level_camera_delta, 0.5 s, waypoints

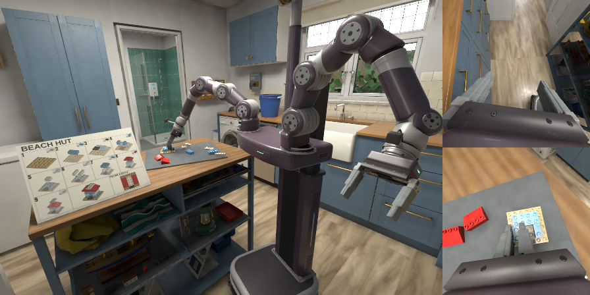R -378 393 1351, -55 83 -11, -20 0 98, 14. L 329 281 413, -60 74 -30, -41 3 91, 94. Base. Camera 464, -1 31 95, 100 4 0

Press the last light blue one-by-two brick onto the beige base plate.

R499518499500499501493 L500500500500500500500 B500500500
